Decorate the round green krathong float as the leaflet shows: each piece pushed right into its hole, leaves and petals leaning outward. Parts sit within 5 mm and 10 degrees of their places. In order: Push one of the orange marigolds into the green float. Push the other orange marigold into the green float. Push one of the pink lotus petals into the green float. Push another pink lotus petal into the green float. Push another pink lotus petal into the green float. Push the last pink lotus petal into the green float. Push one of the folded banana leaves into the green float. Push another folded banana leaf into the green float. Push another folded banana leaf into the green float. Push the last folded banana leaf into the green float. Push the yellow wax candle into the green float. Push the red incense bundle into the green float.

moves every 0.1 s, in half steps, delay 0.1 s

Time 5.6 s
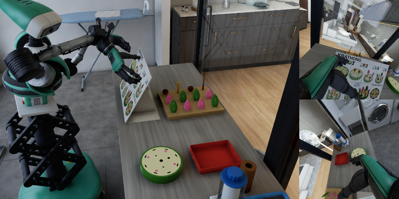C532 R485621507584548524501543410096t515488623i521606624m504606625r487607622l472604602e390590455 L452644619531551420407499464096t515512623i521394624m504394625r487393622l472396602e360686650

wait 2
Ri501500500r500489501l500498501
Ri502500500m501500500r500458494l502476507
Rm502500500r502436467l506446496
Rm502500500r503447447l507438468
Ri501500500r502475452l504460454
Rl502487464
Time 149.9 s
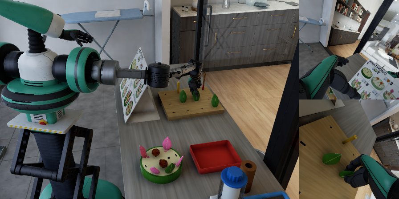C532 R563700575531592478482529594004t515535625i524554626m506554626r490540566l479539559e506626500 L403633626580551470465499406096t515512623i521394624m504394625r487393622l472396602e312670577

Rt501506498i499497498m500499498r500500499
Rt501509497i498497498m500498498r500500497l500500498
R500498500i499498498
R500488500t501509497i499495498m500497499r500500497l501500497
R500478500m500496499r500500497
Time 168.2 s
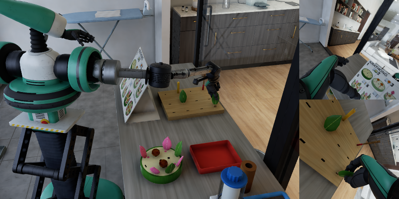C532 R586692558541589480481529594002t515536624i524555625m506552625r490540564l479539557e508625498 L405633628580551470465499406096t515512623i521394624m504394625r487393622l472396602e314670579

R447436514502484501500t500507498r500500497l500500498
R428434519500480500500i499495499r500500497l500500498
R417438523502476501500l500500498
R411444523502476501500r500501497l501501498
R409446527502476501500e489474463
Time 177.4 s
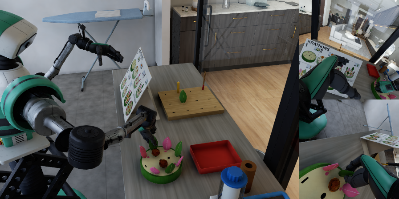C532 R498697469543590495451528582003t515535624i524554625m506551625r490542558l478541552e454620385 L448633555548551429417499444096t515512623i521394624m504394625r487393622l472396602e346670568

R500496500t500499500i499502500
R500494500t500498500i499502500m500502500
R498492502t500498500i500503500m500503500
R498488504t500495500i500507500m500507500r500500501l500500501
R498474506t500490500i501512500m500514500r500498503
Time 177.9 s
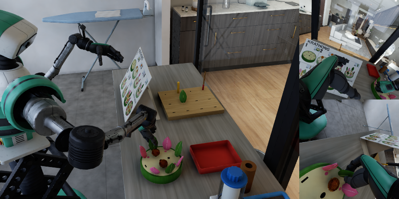C532 R498695470543590495450528582008t515533625i523557626m506555625r490542558l478541552e453620384 L449633555548551429417499444096t515512623i521394624m504394625r487393622l472396602e346670568

R495458510t500486500i501515500m500517500r500497504l500498505
R495438510500502500500t500491500r500499506
R502422506500506500500m500507500l500500503
R512416493500514500500m500503500r500501503l500500503
R523420479500524502500r500500502
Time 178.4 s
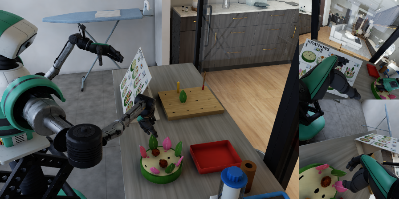C532 R498680471543590494453528584037t515520625i524573625m506572625r490540564l478540557e452617383 L449633555548551429417499444096t515512623i521394624m504394625r487393622l472396602e346670568

R532440470498530504500l501499502
R536464464498534504500r500500501
R541480463498536502500
R541490461500536502500
R541498461500534504500
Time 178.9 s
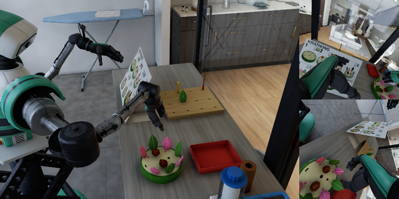C532 R507668462537591480480528594038t515520625i524573625m506573625r490540566l479539559e450614381 L449633555548551429417499444096t515512623i521394624m504394625r487393622l472396602e346670568

R543504461498534504500
R543508459498534502500
R545512457500534502500
R545514457500536502500
R545516455500536502500
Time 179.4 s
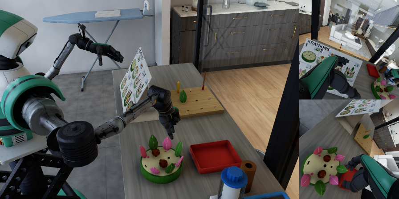C532 R519670450525592469511529595038t515520625i524573625m506573625r490540566l479539559e450614381 L449633555548551429417499444096t515512623i521394624m504394625r487393622l472396602e346670568

R547520453500534502500
R549522451500532502500
R547520453500526502500
R541514457500520502500
R524508475
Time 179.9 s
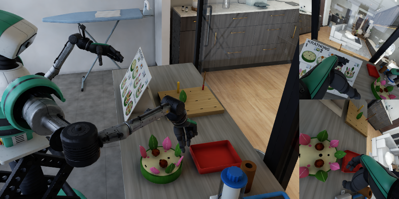C532 R531675437513592464537530588038t515520625i524573625m506573625r490540566l479539559e452616383 L449633555548551429417499444096t515512623i521394624m504394625r487393622l472396602e346670568

R509502493
R500498500500500498500
hold
hold
R500500498
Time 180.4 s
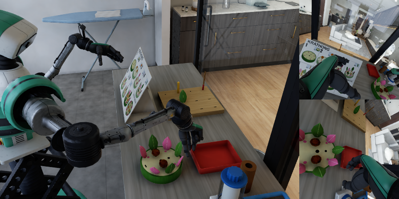C532 R533676435512592463540529587038t515520625i524573625m506573625r490540566l479539559e452616383 L449633555548551429417499444096t515512623i521394624m504394625r487393622l472396602e346670568

hold
B501500503
B505500512
B512500525
B518500537
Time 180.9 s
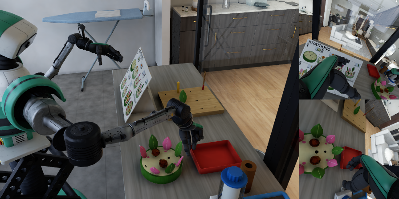C532 R534675439514592464537529588038t515520625i524573625m506573625r490540566l479539559e457616388 L447632557550551430419499442096t515512623i521394624m504394625r487393622l472396602e344670569

B523500549
B527500559
B531500566
B533500571
B534501575
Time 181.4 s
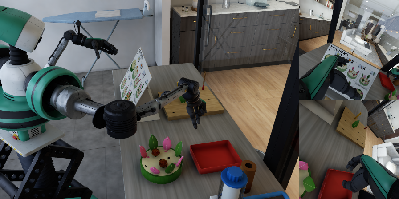C532 R547676488521592468518529594038t515520625i524573625m506573625r490540566l479539559e484616424 L437632585563551442433499426096t515512623i521394624m504394625r487393622l472396602e333670574

B535501575
B534500573
B531500568
B528501561
B524500552
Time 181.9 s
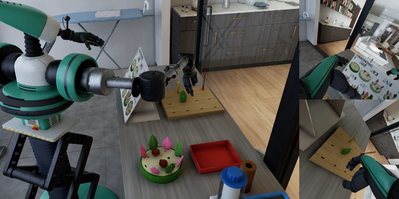C532 R548676553528592474492530595038t515520625i524573625m506573625r490540566l479539559e503616472 L416633617577551461456499410096t515512623i521394624m504394625r487393622l472396602e318670577

B519500542
B514500529
B508500515
hold
hold
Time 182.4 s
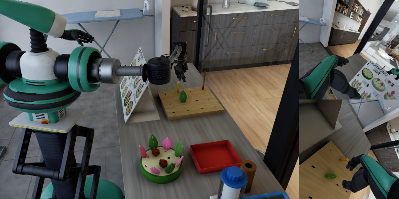C532 R542676580531592477481530594038t515520625i524573625m506573625r490540566l479539559e507616490 L404633628581551470466499406096t515512623i521394624m504394625r487393622l472396602e313670578

hold
hold
hold
hold
hold
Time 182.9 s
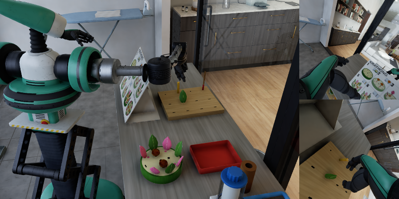C532 R542676579531592478481529594038t515520625i524573625m506573625r490540566l479539559e507616490 L404633627581551470466499406096t515512623i521394624m504394625r487393622l472396602e313670578

hold
R499514494t500506500i500495500m500495500
R500532490500502500500
R501546486t500506500i500495500m500495500
R501552483t500506500i500494500m500495500
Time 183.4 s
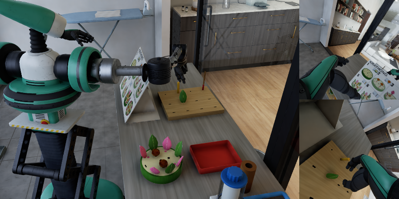C532 R543680577531592477482529594029t515525625i524569626m506569625r490540566l479539559e507616489 L404633627581551470466499406096t515512623i521394624m504394625r487393622l472396602e313670578

R502556478t500505500i500495500m500495500
R504556480t500505500i500494500m500495500
R504552483t500505500i500494500m500495500
R503544484t500505500i500494500m500495500
R500536487t500505500i500494500m500495500
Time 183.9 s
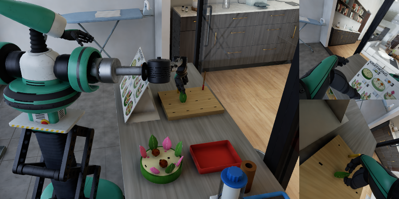C532 R543695572531592477482529594014t515532625i524561626m506562625r490540566l479539559e506615488 L404633627580551470466499406096t515512623i521394624m504394625r487393622l472396602e313670578

R500526490t500506500i500494500m500495500
R499514494t500506500i500494500m500495500
Rt500506500i500494500m500495500
Rt500501499i500499499m500494500
Rt500506498i499496498m500499499
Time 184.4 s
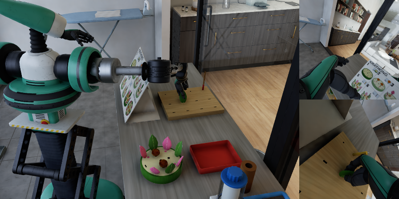C532 R543700571531592477482529594003t515537626i525555627m506555626r490540566l479539559e506616488 L404632627581551470466499406096t515512623i521394624m504394625r487393622l472396602e313670578

Rt501511497i498495498m500498498r500500499l500500499
Rt501513496i499494498r500500497l500500497
Rm500497498l501500497
Rt501511497r500500497
Rr500500497l501501498
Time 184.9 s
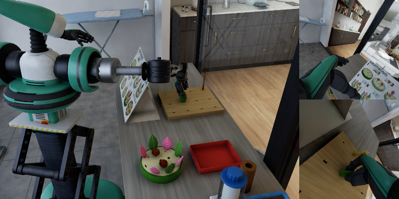C532 R543700570531592477482529594002t515538625i525554626m507555625r490540563l479539557e506616488 L404633627580551470466499406096t515512623i521394624m504394625r487393622l472396602e313670578

R500500500
Ri498494498m499497499r500500497l500500498
R499502502l500500498
hold
Rr500501498l500501499
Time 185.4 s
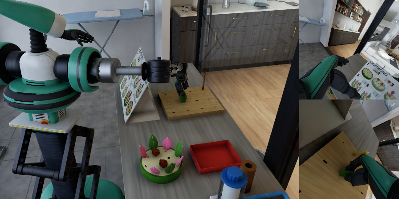C532 R543700571531592477482529594002t515538625i525554626m506555625r491540560l479540554e507616488 L404632627581551470466499406096t515512623i521394624m504394625r487393622l472396602e313670578

hold
hold
R500490500r499501499l500501499
R500480500
R500468503
R499462502500498500500
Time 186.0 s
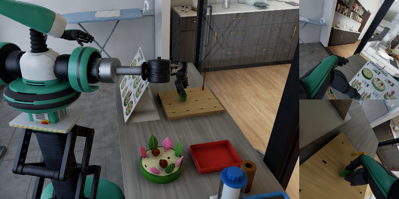C532 R543696571531592477482529594002t515538625i525554626m506556626r490541558l478541552e506615487 L404633627580551470466499406096t515512623i521394624m504394625r487393622l472396602e313670578

R493452496500484500500
R485444493501468498500
R479444491501456498500
R476452488500448500500
R473456488502444501500
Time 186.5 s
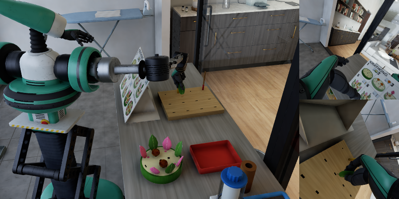C532 R539683570537592489454529584002t514538625i525554626m506556626r490541557l478541552e504609482 L404632627581551470466499406096t515512623i521394624m504394625r487393622l472396602e313670578

R472460487502444501500
R473462486500444500500
R473462486500444500500
R472462487500444503500
R469462487500444503500t503511497m500496498r500501500
